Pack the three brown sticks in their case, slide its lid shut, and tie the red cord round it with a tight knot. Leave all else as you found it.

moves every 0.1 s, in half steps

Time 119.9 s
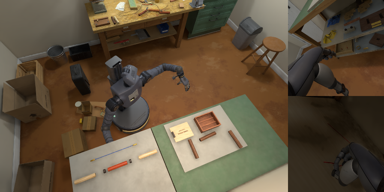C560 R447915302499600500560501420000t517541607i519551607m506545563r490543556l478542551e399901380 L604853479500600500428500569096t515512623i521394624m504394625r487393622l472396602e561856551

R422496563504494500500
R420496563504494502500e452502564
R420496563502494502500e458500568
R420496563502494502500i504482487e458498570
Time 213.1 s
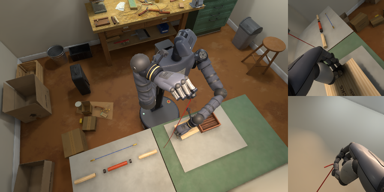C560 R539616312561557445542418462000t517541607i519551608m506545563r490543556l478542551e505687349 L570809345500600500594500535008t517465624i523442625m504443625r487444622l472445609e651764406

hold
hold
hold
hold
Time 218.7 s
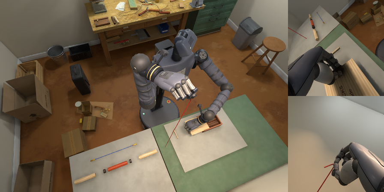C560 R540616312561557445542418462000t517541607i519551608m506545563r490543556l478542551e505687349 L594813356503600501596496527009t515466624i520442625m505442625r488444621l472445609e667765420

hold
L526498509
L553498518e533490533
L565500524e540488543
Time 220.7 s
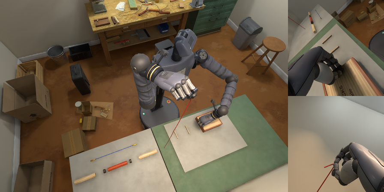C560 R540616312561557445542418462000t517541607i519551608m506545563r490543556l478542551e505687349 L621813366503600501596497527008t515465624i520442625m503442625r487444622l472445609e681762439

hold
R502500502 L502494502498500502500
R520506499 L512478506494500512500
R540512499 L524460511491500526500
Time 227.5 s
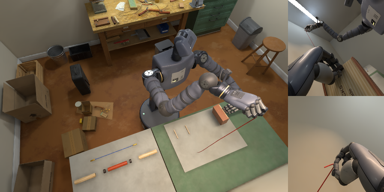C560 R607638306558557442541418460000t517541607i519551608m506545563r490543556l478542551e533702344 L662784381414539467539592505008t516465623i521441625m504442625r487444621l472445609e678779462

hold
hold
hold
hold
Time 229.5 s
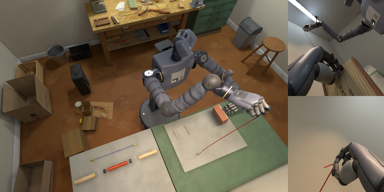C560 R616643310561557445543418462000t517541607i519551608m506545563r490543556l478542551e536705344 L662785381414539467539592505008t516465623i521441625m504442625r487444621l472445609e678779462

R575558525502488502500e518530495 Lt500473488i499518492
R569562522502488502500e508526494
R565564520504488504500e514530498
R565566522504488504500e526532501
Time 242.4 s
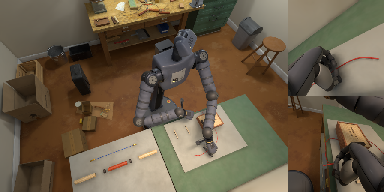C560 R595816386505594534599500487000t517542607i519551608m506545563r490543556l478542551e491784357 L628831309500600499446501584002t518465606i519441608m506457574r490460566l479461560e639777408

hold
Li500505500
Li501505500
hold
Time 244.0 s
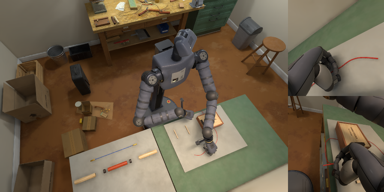C560 R595816386505594534599500487000t517542607i519551608m506545563r490543556l478542551e491784357 L627831310500600500446500584000t518462606i520451607m506456566r490460559l479460553e639777408

L500468510500502500500t503479487i504518486m500499498r500499498
L501426522500504498500m500499498l500499499e540486511
L517414531498514496500t503479486r500499499
L537432541496526496500i505519484m500499499r499499499
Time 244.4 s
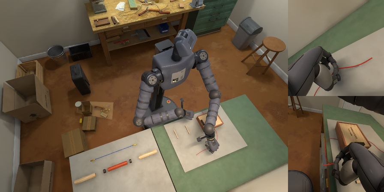C560 R595816386505594534599500487000t517542607i519551608m506545563r490543556l478542551e491784357 L628819314501600499450502587000t517461607i520451608m506455563r490459556l478459551e647775410

L552456542496534494500r499498499
L555474540496538494500
L555480538496538494500t504479485
L555480536496538494500
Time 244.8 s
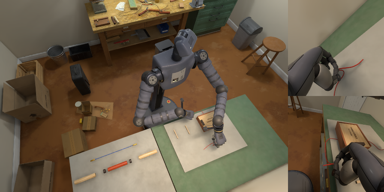C560 R595816386505594534599500487000t517542607i519551608m506545563r490543556l478542551e491784357 L639812321505600495472506596000t517461607i519451608m506455562r490457556l478458551e663774423

L555480536496538494500e562478558
L557482538496536494500e558474558
L557482538496536494500
R502498500 L555482536494536494500
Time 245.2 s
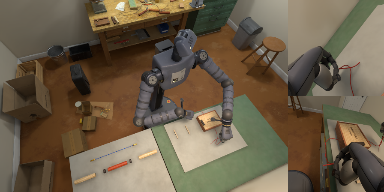C560 R595816386505594534599500487000t517542607i519551608m506545563r490543556l478542551e491784357 L653807330508599489503511599000t517461607i519451608m506455562r490457556l478458551e675769435

R522474501500502498500 L553480538494538494500
R548444502502506492500 L550480542496538496500
R562428502504506490500 L546478544496538496500
R566424502504506490500 L542478549496538498500
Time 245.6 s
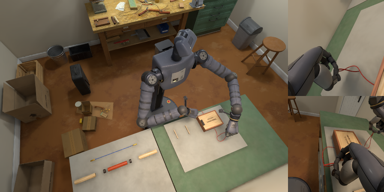C560 R604806387510593535599495483000t517542607i519551608m506545563r490543556l478542551e500784355 L663803339508598483531514594000t517461607i519451608m506455562r490457556l478458551e683764447

R564424502502506490500 L536478553496538498500
R564424502502508488500 L530478555496538500500
R564426502504508488500 L524476559496538500500
R564428498506508490500 L524476561496538500500
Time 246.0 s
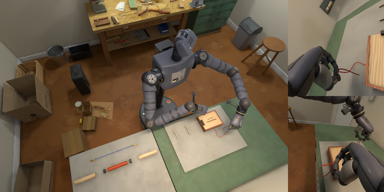C560 R619790387520591536597488478000t517542607i519551608m506545563r490543556l478542551e515781352 L670798351503597478556517581000t517461607i519451608m506455562r490457556l478458551e687760458

R567436482508510492500 L522476561496538502500
R569448460512514496500 L522476559496538502500
R566468440518516499500 L522476559496538502500
R561486424522518501500e534482497 L522478557496538502500
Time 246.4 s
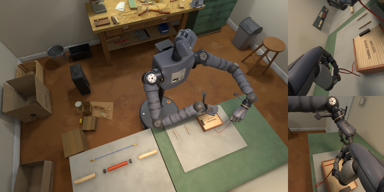C560 R632779381526588541594487470000t517542607i519551608m506545563r490543556l478542551e528777351 L674793362496597475574520564000t517461607i519451608m506455562r490457556l478458551e689758466

R557496416524520503500e530482497 L513484540498526500500
R555502414524520503500
R553514422520518503500 L500500500502502500500
R552528430516514501500
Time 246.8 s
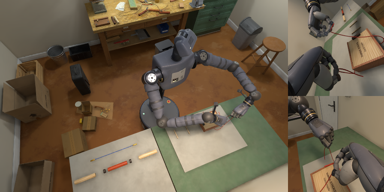C560 R646779362530579553589497454000t517542607i519551608m506545563r490543556l478542551e536773351 L677790369492596474583521552000t517461607i519451608m506455562r490457556l478458551e689757468

R546546442510508502500
R540560457504504500500
R539566467
R537568469498502500500
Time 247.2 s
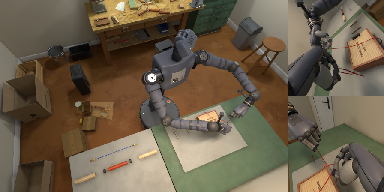C560 R655788352532576556587500451000t517542607i519551608m506545563r490543556l478542551e544774355 L677790369492596474583521552000t517461607i519451608m506455562r490457556l478458551e689757467

R537568469
R537570471e541484515
R537570471e546470510
R535566467e557464518
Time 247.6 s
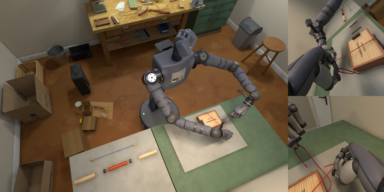C560 R664805345532577556587500451000t517542607i519551608m506545563r490543556l478542551e553770359 L677790369492596474583521552000t517461607i519451608m506455562r490457556l478458551e689757467

R523544477e545474518
R508516490 L500500502
hold
hold
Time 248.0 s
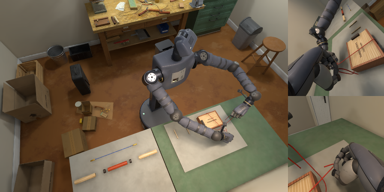C560 R667811342532577556587500450000t517542607i519551608m506545563r490543556l478542551e559767361 L677790369492596474583521552000t517461607i519451608m506455562r490457556l478458551e689757468

hold
hold
hold
L500502500
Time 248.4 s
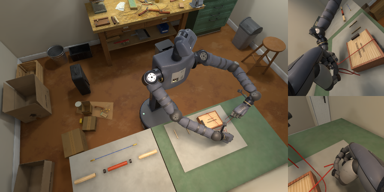C560 R667811342532577555587500450000t517541607i519551608m506545563r490543556l478542551e559767361 L677790369492596474583521552000t517461607i519451608m506455562r490457556l478458551e689757468

hold
hold
hold
hold
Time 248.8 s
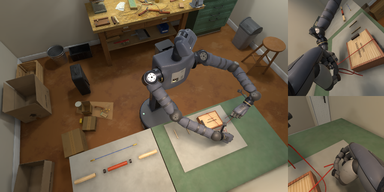C560 R667811342532577555587500450000t517542607i519551608m506545563r490543556l478542551e559767361 L677791369492596474583521552000t517461607i519451608m506455562r490457556l478458551e689757468

hold
hold
hold
hold
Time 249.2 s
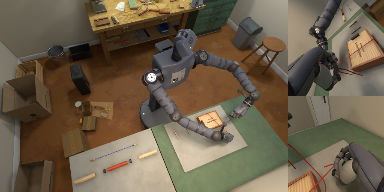C560 R667811342532577555587500450000t517542607i519551608m506545563r490543556l478542551e559767361 L677791369492596474583521552000t517461607i519451608m506455562r490457556l478458551e689757468

hold
hold
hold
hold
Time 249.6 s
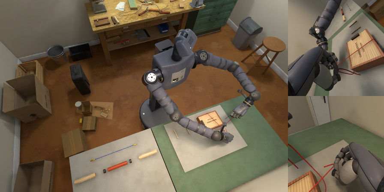C560 R667811342532577555587500450000t517542607i519551608m506545563r490543556l478542551e559767361 L677791369492596474583521552000t517461607i519451608m506455562r490457556l478458551e689757468

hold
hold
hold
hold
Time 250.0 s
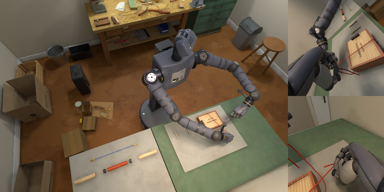C560 R667811342532577555587500450000t517542607i519551608m506545563r490543556l478542551e559767361 L677791369492596474583521552000t517461607i519451608m506455562r490457556l478458551e689757468

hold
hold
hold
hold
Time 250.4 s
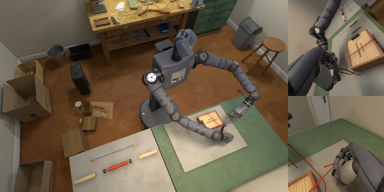C560 R667811342532577555587500450000t517542607i519551608m506545563r490543556l478542551e559767361 L677791369492596474583521552000t517461607i519451608m506455562r490457556l478458551e689757468

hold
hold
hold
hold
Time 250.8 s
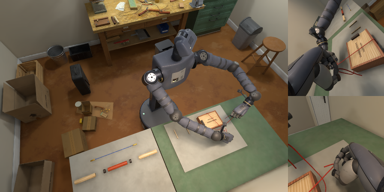C560 R667811342532577555587500450000t517542607i519551608m506545563r490543556l478542551e559767361 L677791369492596474583521552000t517461607i519451608m506455562r490457556l478458551e689757468

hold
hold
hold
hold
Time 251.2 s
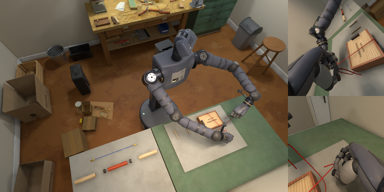C560 R667811342532577555587500450000t517542607i519551608m506545563r490543556l478542551e559767361 L677791369492596474583521552000t517461607i519451608m506455562r490457556l478458551e689757468

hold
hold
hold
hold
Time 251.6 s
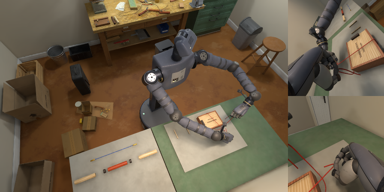C560 R667811342532577555587500450000t517542607i519551608m506545563r490543556l478542551e559767361 L677791369492596474583521552000t517461607i519451608m506455562r490457556l478458551e689757468

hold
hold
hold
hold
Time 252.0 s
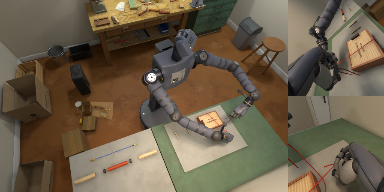C560 R667811342532577555587500450000t517542607i519551608m506545563r490543556l478542551e559767361 L677791369492596474583521552000t517461607i519451608m506455562r490457556l478458551e689757468

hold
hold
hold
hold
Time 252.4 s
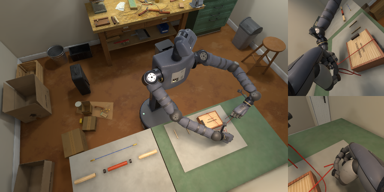C560 R667811342532577555587500450000t517542607i519551608m506545563r490543556l478542551e559767361 L677791369492596474583521552000t517461607i519451608m506455562r490457556l478458551e689757468

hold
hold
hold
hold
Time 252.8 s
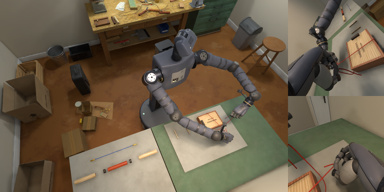C560 R667811342532577555587500450000t517542607i519551608m506545563r490543556l478542551e559767361 L677791369492596474583521552000t517461607i519451608m506455562r490457556l478458551e689757468

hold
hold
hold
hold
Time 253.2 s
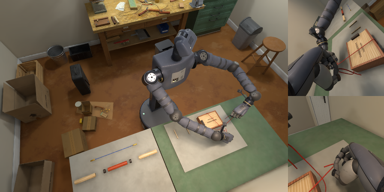C560 R667811342532577555587500450000t517542607i519551608m506545563r490543556l478542551e559767361 L677791369492596474583521552000t517461607i519451608m506455562r490457556l478458551e689757468

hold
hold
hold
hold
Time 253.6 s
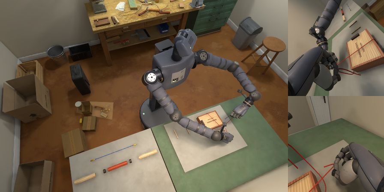C560 R667811342532577555587500450000t517542607i519551608m506545563r490543556l478542551e559767361 L677791369492596474583521552000t517461607i519451608m506455562r490457556l478458551e689757468

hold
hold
L460490495
L422480491
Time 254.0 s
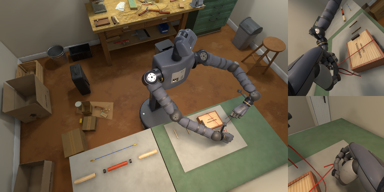C560 R667811342532577555587500450000t517542607i519551608m506545563r490543556l478542551e559767361 L674790368492596474583521552000t517461607i519451608m506455562r490457556l478458551e689757468

L410478491e502494496
L416480491500502500500
L424484491
L430490490
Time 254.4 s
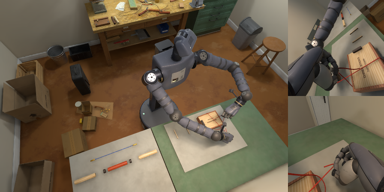C560 R667811342532577555587500450000t517542607i519551608m506545563r490543556l478542551e559767361 L655786367492596475583520551000t517461607i519451608m506455562r490457556l478458551e689756465

L438496490
L446504490
L458518491
L472532495
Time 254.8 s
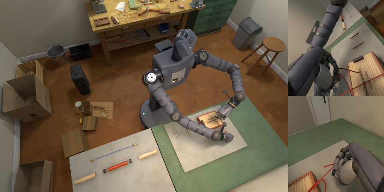C560 R667811342532577555587500450000t517542607i519551608m506545563r490543556l478542551e559767361 L644786365492596475583521551000t517461607i519451608m506455562r490457556l478458551e688759462

L482540499
R500498498 L484544503
R492484494 L478544503
R482468491e469490469 L470542503e496512500
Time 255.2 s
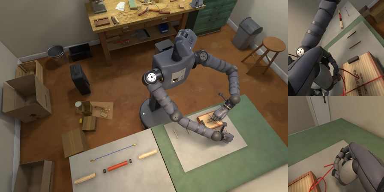C560 R667811342532577556587500450000t517542607i519551608m506545563r490543556l478542551e558767360 L640795365492596475583521551000t517461607i519451608m506455562r490457556l478458551e687763462

R476462489e459482461 L464538501
R472466489e459482463 L460536499
R466474489502500500500e457490470 L458536499
R462482489 L464532499
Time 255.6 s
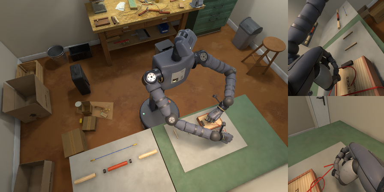C560 R660803339532577555586500450000t517542607i519551608m506545563r490543556l478542551e549764352 L631804365492596475583521551000t517461607i519451608m506455562r490457556l478458551e685766460

R460486489 L478520499
R460488489
R474492493
R492496498
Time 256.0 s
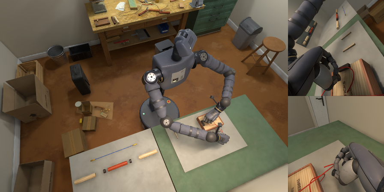C560 R653800337532577555586500450000t517542607i519551608m506545563r490543556l478542551e540764348 L628807365492596475583521551000t517461607i519451608m506455562r490457556l478458551e684767460

R502498500500500500500
R502500500
R500500500
hold
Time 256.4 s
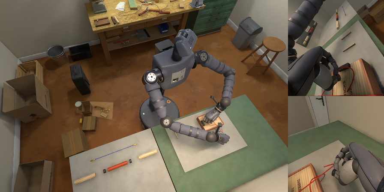C560 R653800337532577555586500450000t517542607i519551608m506545563r490543556l478542551e540764348 L628807365492596474583521551000t517461607i519451608m506455562r490457556l478458551e684767460

hold
hold
hold
hold
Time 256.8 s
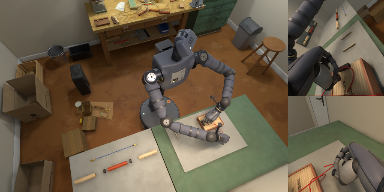C560 R653800337532577555586500450000t517542607i519551608m506545563r490543556l478542551e540764348 L628807365492596474583521551000t517461607i519451608m506455562r490457556l478458551e684767460

L498500500
R488498498
R466498495
R448498494
